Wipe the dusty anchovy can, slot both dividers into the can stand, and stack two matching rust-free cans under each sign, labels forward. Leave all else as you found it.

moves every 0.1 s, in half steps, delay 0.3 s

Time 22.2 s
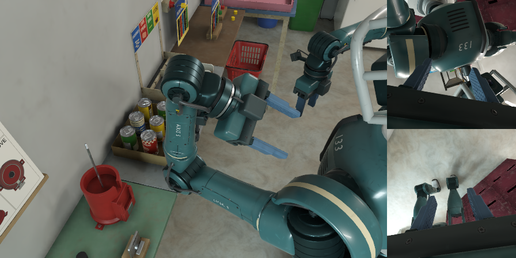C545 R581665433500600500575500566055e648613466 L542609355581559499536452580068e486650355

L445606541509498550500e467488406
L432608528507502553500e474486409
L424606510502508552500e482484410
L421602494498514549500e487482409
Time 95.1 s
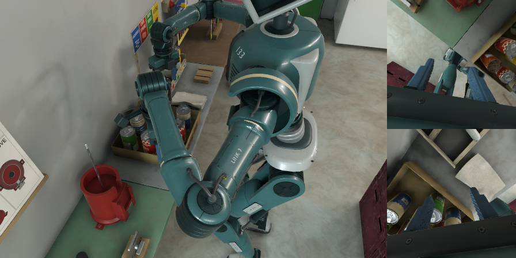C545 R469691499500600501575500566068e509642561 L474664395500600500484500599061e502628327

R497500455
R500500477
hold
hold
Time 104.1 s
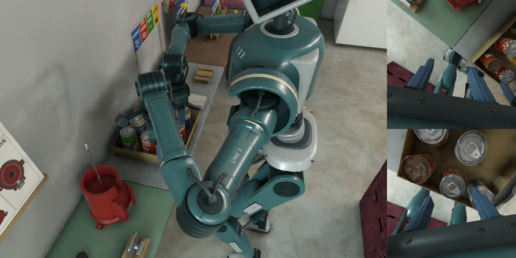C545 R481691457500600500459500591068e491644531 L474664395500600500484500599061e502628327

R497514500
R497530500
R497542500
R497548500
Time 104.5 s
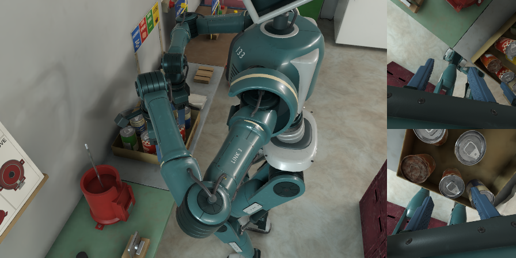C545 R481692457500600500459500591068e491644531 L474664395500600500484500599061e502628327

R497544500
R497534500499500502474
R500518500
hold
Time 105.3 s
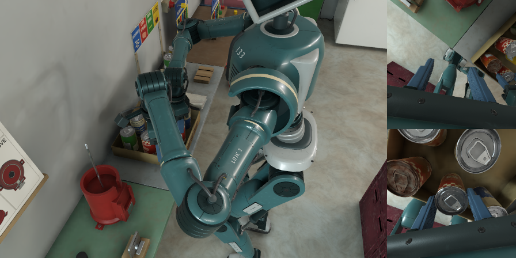C545 R481704458499600500459500591053e493650531 L474664395500600500484500599061e502628327

R500442500500512500500
R500422500500516500500
R500418503498516499500
R500422510498518499500e495444509
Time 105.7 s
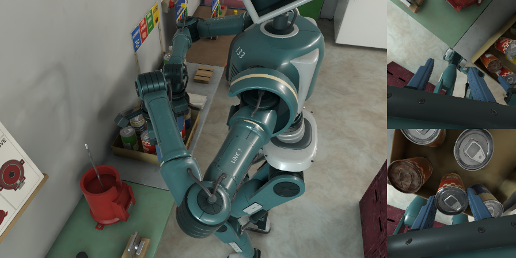C545 R481696458499600500464500593053e492646531 L474664395500600500484500599061e502628327

R496438525500522500500e502444524
R491454541500526500500
R485476572501530498500
R481494599501536498500
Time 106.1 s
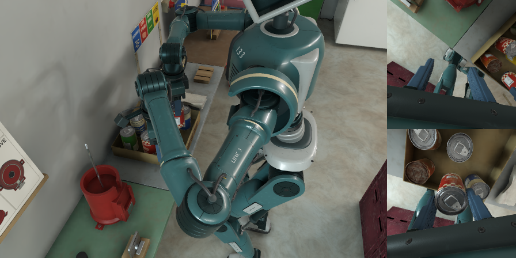C545 R480680460499600500478500598053e491635534 L474664395500600500484500599061e502628327

R479508612500540500500
R478514617500540500500
R475514620500540500500
R476514618500540500500
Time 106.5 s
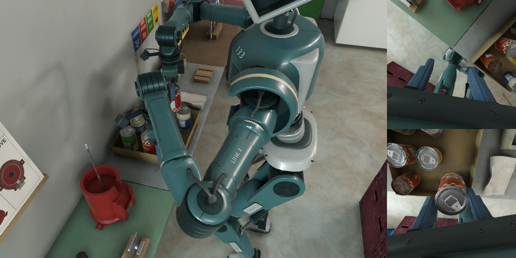C545 R476678480500600500505500600053e499635550 L474664395500600500484500599061e502628327

R476514618500540500500
R476514618500540500500
R476514618502542501500
R476514618503542500500
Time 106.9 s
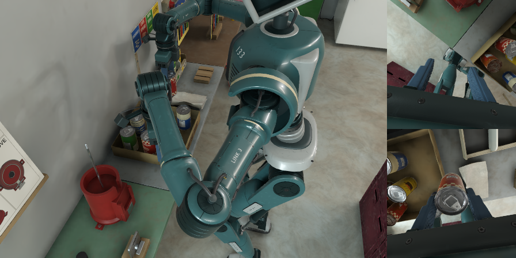C545 R471681507500600499535501594053e514637567 L474664395500600500484500599061e502628327

R478512607500536500500
R481510596500532500500
R486506573500524500500
R491504544502516501500
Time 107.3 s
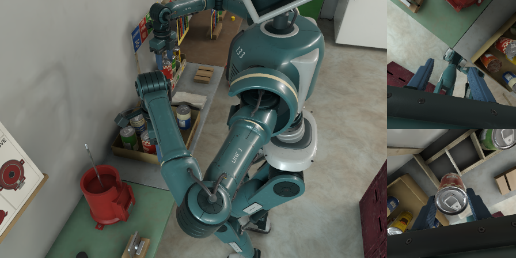C545 R466685532500600499562501579053e527637575 L474664395500600500484500599061e502628327

R495502519
hold
R500498500
hold
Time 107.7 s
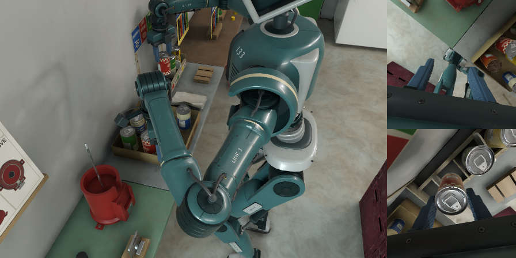C545 R464686543499600500572501570053e530637577 L474664395500600500484500599061e502628327

hold
hold
hold
R500498497
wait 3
R502514501500502500500
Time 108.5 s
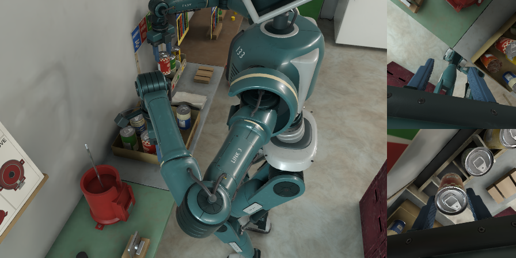C545 R464686543499600500571500570053e530637577 L474664395500600500484500599061e502628327

R500530503
R500542503
R499548502
R498544499
R500534500
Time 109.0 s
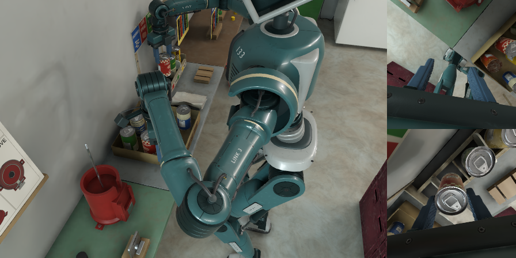C545 R464690543499600500572500569053e531639577 L474664395500600500484500599061e502628327

R500520500
R500510500500500500510
R500502500500500500506
hold
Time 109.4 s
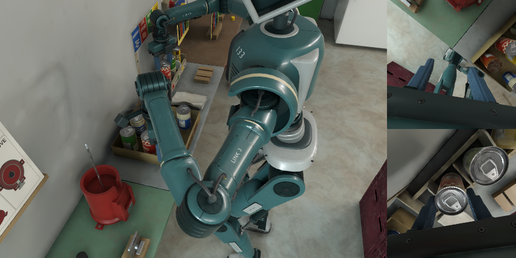C545 R464699543500600500572500569053e531642577 L474664395500600500484500599061e502628327

hold
hold
hold
R497498485
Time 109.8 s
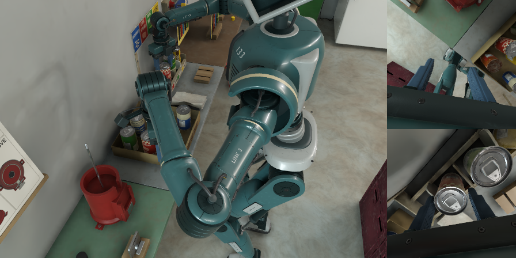C545 R464700543499600500572500569059e531642577 L474664395500600500484500599061e502628327

R492496468
R483492444500498500500
R477490422500496500503e451498472
R470490395e435496460
R463496375494494501500e426506445
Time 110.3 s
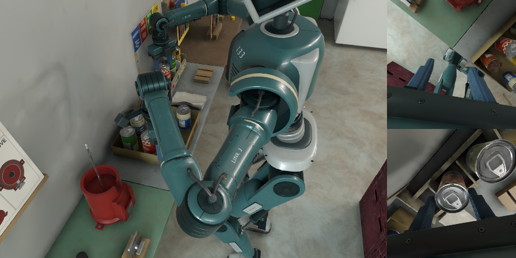C545 R463699539500600500572500569060e527643575 L474664395500600500484500599061e502628327

R466488385497496500500
R470486388499496502500
R471486391499496502500
R469486390499496502504
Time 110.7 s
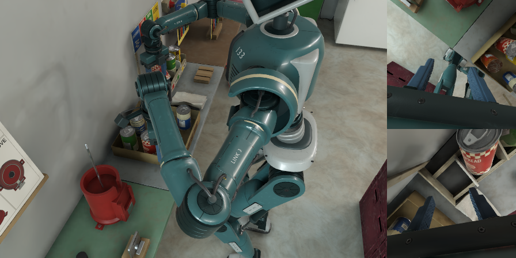C545 R456697517500600501570499572062e511643563 L474664395500600500483500599061e502628327

R469484387499496502500
R471486391500496500500
R473488401500496500500
R478490414499496502500
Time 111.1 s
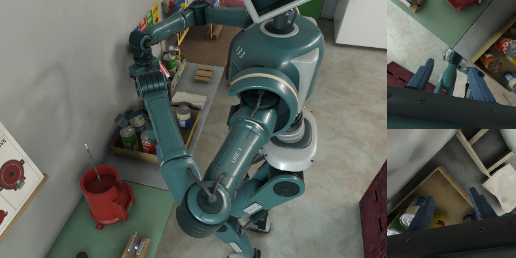C545 R450694492500600500568500574066e497642546 L474664395500600500484500599061e502628327

R483492437
R488494460
R493498482
R498500496
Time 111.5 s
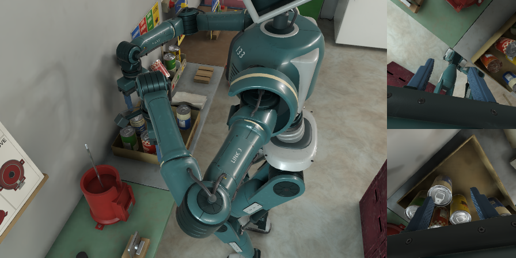C545 R444691472500600500566500576066e490640529 L474664395500600500484500599061e502628327

R500500500
hold
R500502500
R499514502
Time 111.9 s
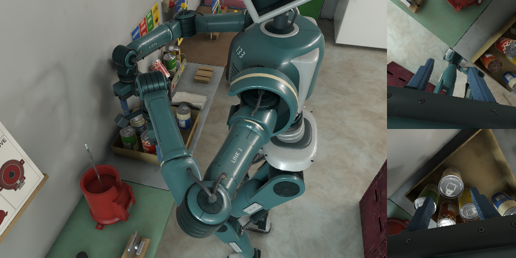C545 R443691468500600500566500575066e489640526 L474664395500600500484500599061e502628327

R497528500
R497540500
R498548499
R500544500
R500534500500498500476
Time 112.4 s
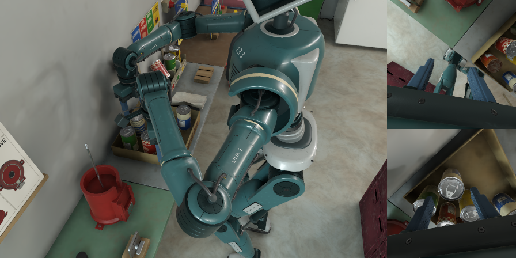C545 R442695468500600500566500575066e490643526 L474664395500600500484500599061e502628327

R500518500
hold
hold
R500498500
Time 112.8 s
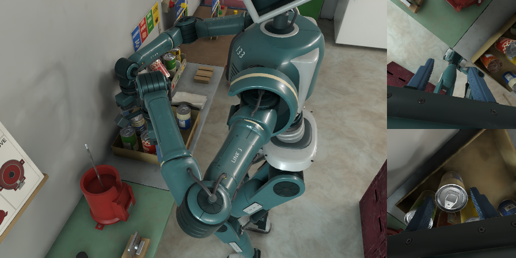C545 R442703468500600500565500576058e490646526 L474664395500600500484500599061e502628327

R500486500
R500468500
R502450507500496500500
R505442516500492500500
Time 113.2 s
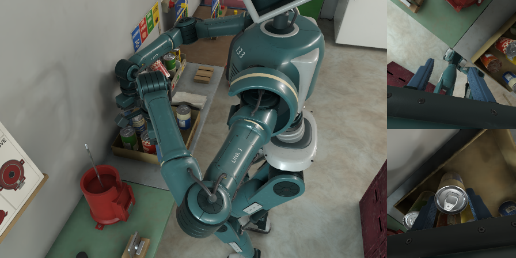C545 R442703468500600500565500576053e490646526 L474664395500600500484500599061e502628327

R509448535500484500500
R515458552500472500500
R523472578500458500500
R530484599501448498500
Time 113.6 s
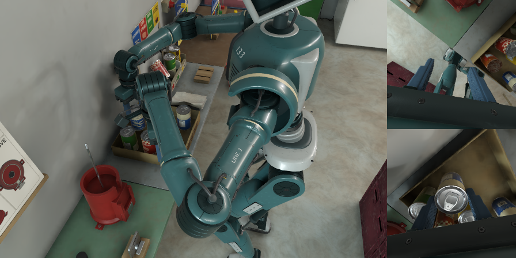C545 R443693471500600500561501579053e491640530 L474664395500600500484500599061e502628327

R531492610501444498500
R531494610500442500500
R533494611500442500500
R532494609503442500500
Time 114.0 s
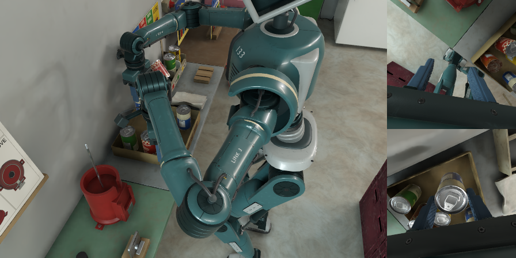C545 R449688489500600500532500595053e499638549 L474664395500600500484500599061e502628327

R528494598503448500500
R525494585501454498500
R518496562500468500500
R511498541500480500500
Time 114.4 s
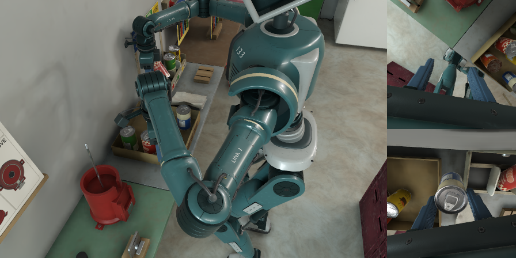C545 R456686513499600500488500599053e512636565 L474664395500600500484500599061e502628327

R505498519501490498500
hold
hold
hold
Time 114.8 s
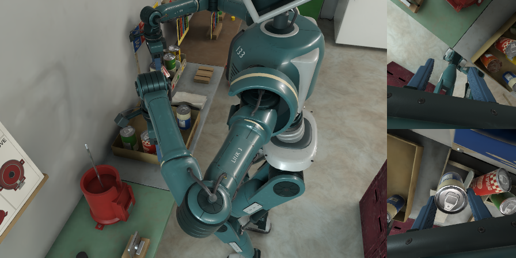C545 R459686526500600499467500594053e519636571 L474664395500600500484500599061e502628327

R500514500
R500530500
R499544502
R499548502
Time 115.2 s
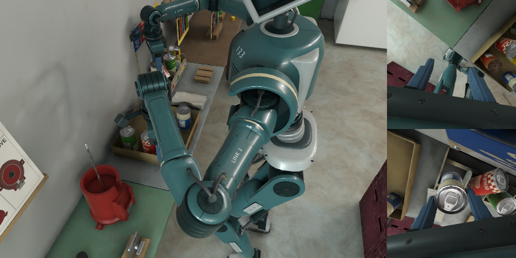C545 R459686526500600500467500594053e519636570 L474664395500600500484500599061e502628327

R500544500
R501534498
R500520500
R500508500499502502510
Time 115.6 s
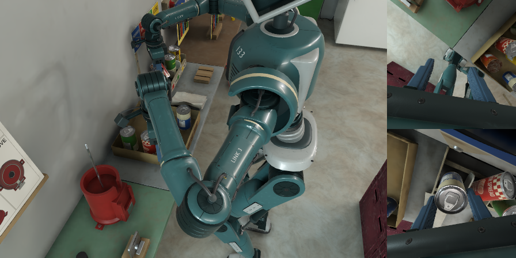C545 R459696526500600500467500594053e519640570 L474664395500600500484500599061e502628327

R500502500500502500505
R501502498500500500500
hold
R500500500
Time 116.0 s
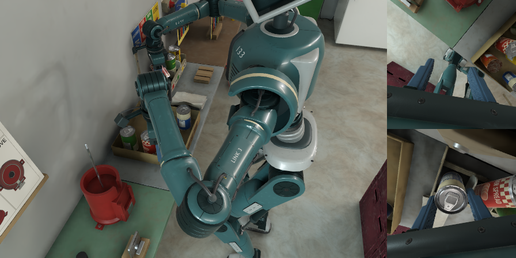C545 R459700526500600499467500595060e519642570 L474664395500600500484500599061e502628327

hold
hold
R500486500
R501470498
R502456491500498500500
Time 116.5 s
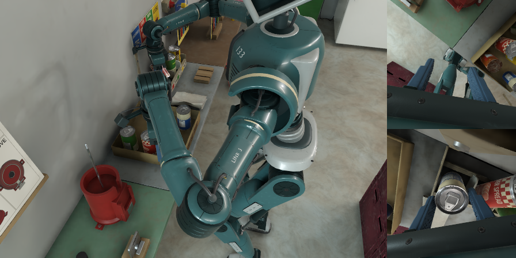C545 R459700526500600499467500594058e519642570 L474664395500600500484500599061e502628327

R502452478500496500503
R503466447500490500500
R504482417502484501500
R504496397501480498500
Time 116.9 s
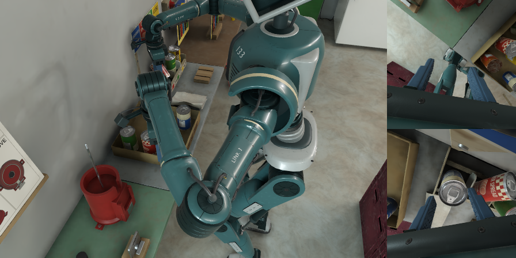C545 R459691523500600499466500594061e518639570 L474664395500600500484500599061e502628327

R506502388501478498503
R504504387500478500500
R504504387499478502500
R506504385500476500500
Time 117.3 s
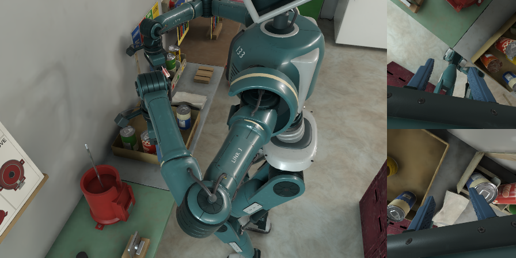C545 R460689502500600500453500588064e507639560 L474664395500600500484500599061e502628327

R506504388500478500503
R504504400499480502500
R505502415499482502500
R505502438500488500500
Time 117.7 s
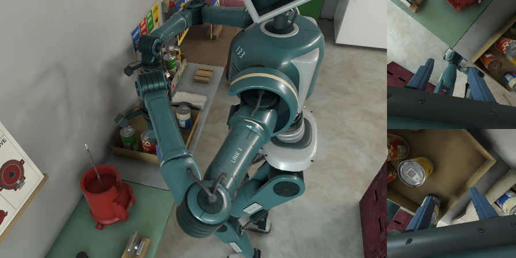C545 R461690477500600501438499579067e496640543 L474664395500600500484500599061e502628327

R502502458498492499500
R500500480
hold
hold
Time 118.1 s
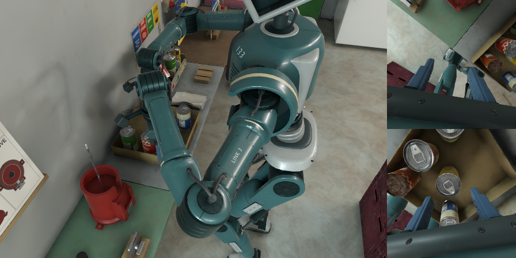C545 R462691463500600500431500572067e491640531 L474664395500600500484500599061e502628327

hold
R499514502
R498528503
R496542502
R497550500
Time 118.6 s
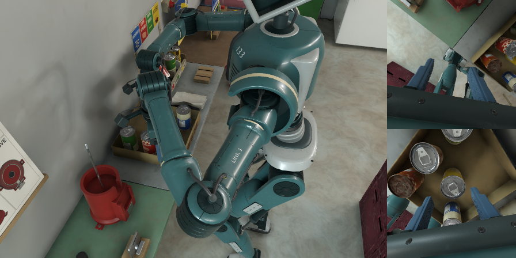C545 R462691462500600500430500572067e491640531 L474664395500600500484500599061e502628327

R499544502
R500532500500500500475
R500518500
hold
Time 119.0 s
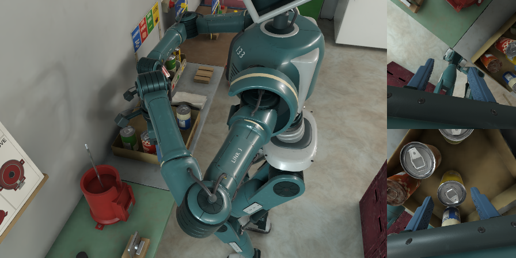C545 R462700462500600500430500572067e492645531 L474664395500600500484500599061e502628327

hold
R500498500
R500484500
R499466502
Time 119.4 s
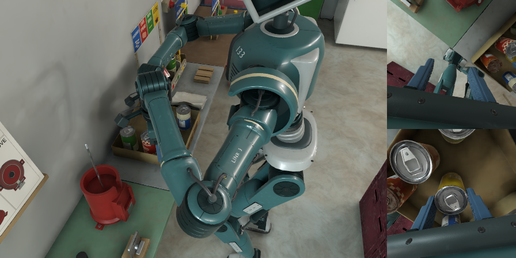C545 R462704462500600500430500572053e492646531 L474664395500600500484500599061e502628327

R502448507502502501500
R508440522500506500500
R516454558500518500500
R526472594500528500500
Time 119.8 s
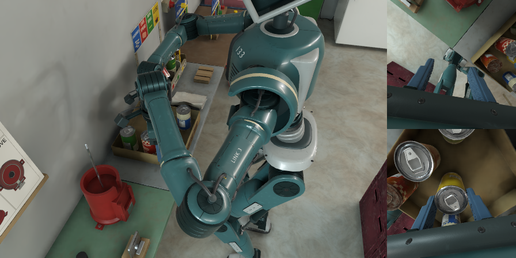C545 R462699463500600500430500572053e491642531 L474664395500600500484500599061e502628327

R530480612500532500500
R532480616500534500500
R533480614500534497500
R533480614500534497500
